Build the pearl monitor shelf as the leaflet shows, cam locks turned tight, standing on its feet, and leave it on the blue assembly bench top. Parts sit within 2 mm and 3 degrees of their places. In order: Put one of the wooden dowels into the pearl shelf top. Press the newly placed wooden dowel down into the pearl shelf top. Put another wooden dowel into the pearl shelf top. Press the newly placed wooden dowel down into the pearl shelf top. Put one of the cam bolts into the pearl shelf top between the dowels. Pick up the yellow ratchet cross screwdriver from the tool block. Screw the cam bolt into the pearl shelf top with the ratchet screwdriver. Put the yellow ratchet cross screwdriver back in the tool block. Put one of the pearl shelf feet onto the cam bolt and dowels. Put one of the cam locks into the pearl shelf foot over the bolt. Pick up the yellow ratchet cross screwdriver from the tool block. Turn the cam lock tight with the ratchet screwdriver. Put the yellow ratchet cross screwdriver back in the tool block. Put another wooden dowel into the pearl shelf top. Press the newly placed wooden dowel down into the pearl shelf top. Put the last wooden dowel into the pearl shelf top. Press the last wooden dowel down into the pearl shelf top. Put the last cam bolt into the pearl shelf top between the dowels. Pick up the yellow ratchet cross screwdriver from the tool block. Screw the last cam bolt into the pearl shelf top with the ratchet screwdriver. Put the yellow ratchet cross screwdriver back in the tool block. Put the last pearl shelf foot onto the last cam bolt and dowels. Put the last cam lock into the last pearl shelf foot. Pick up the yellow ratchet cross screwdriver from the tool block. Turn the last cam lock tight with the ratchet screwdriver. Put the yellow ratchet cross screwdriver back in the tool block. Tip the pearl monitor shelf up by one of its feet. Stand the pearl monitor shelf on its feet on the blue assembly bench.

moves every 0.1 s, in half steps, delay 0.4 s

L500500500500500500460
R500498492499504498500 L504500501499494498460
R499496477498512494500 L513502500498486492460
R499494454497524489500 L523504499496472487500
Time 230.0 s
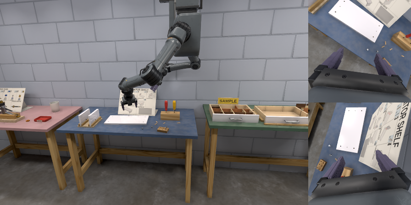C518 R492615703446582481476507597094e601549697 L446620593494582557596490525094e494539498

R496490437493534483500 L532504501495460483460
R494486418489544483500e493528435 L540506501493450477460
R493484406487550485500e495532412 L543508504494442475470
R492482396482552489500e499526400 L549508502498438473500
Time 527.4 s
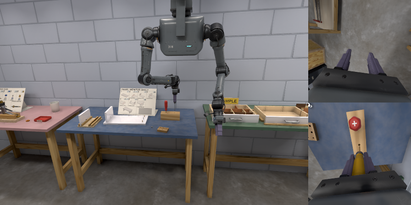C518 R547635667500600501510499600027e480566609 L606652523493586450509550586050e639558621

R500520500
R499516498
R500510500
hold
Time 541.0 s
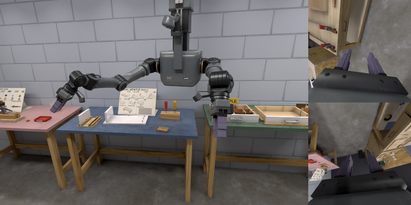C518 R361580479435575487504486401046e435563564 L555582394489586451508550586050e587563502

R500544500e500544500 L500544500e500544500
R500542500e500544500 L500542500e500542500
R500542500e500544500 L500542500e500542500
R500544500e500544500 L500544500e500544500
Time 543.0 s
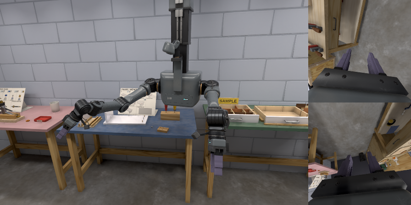C518 R361619479435575487504486401046e435603564 L555620394489587451508550586050e587603501

R500522500e500520500 L500522500e500520500
R500536500e500536500 L500538500e500536500
R501550502e500546500 L501550502e500546500
R500548500e501544502 L500546500e501544502
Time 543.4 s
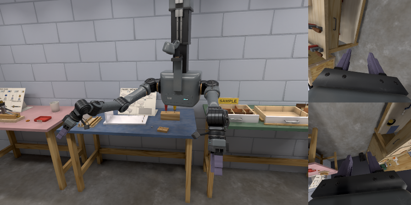C518 R361619479435575487504486401046e435603564 L555621394489586451508550586050e587603501

R500544500e500542500 L500542500e500542500
R500538500e500540500 L500538500e500540500
R502538499e500538500 L500538500e500538500
R500536500e500536500 L500536500e500536500
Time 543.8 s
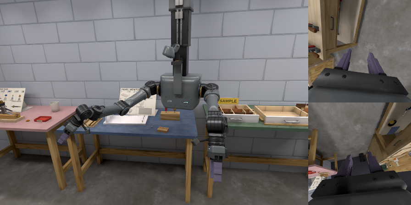C518 R361628479435575487504487401046e435610564 L555629394489587451508550586050e587610502

R500526500e499532498 L500526500e499530498
hold
hold
hold
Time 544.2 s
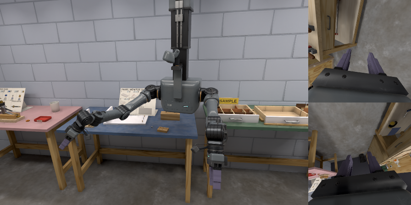C518 R361637479435575487504486401046e435619564 L555638394489586451508550586050e587619502

hold
hold
R495502518496504499500
R489502541491508497500
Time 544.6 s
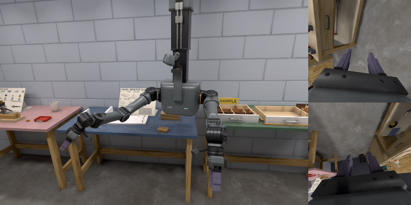C518 R361639479435575487504486401046e435623564 L555640394489586451508550586050e587623501

R481504570486512494500
R477506590481516493500
R473508604479520492500
R472508609478522490500
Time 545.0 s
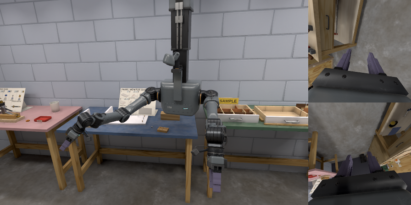C518 R360639482435575487502484401046e435625565 L555640394489586451508550586050e587623501

R471506611480524489500
R471506613480524489500
R473506612480524487500
R471508613481524485500
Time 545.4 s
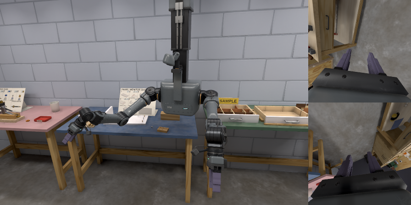C518 R355640502437576484488470405046e429638579 L555640394489587451508550586050e587623501

R473508612483524484500
R473508612485524484500
R473508612485526484500
R471508613485526484500
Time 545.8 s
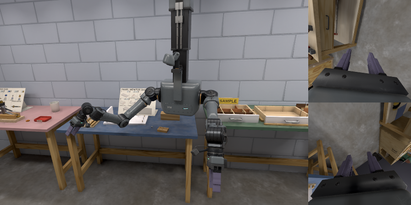C518 R350641527441579482469457415046e428649592 L555640394489586451508550586050e587623501

R472506615487526483500
R473506612489526483500
R473506612490526482500
R475508612490528480500
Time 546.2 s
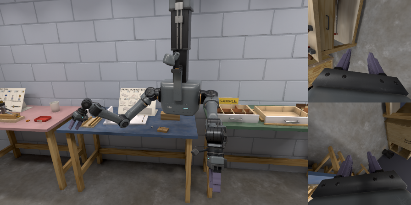C518 R344643552447583481449452429046e428654601 L555640394489586451508550586050e587623501

R476508614492528479500
R476508614494528481500
R474506614494528481500
R476506614496528478500e477474536
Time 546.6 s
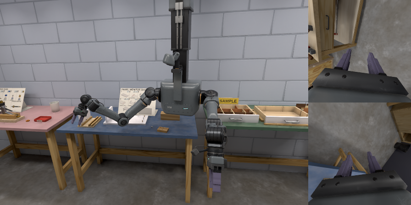C518 R338644577455588483430454446046e425654609 L555640394489586451508550586050e587623501

R475506612498530480500e480474525
R475506612498530480500e482470516
R476506614500530479500e477460520
R476506614502530479500e472448540
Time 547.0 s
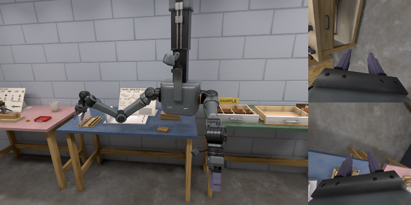C518 R333645603466593486414463465046e421650619 L555640394489586451508550586050e587623501

R476504616504530480500
R478504613504530480500
R477504605506528479500
R480502594507524483500
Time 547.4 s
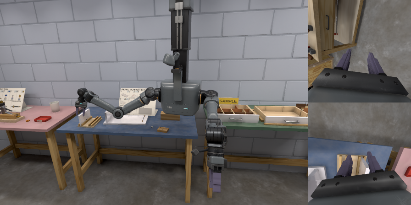C518 R327647628480598491403479487046e416642623 L555640394489586451508550586050e587623501

R484500572507520488500
R491502547504514493500
R497502524503506497500
hold
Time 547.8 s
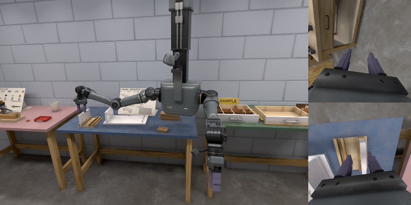C518 R323648652495600497400495508046e410626637 L555640394489586451508550586050e587623501

R498500501
R498500501500500500500
hold
hold
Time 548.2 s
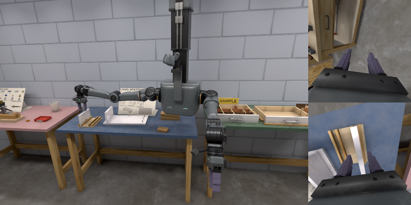C518 R321648661500600500401500516046e408610642 L555640394489586451508550586050e587623501

R501514498
R503532495
R503550497
R504562499
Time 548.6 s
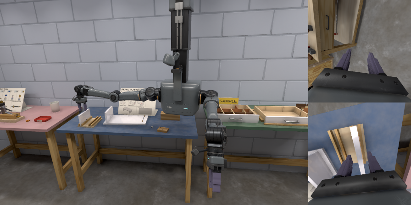C518 R321648661500600500401500516046e408609642 L555640394489586451508550586050e587623501

R502568499
R500566500
R500554500
R500542500
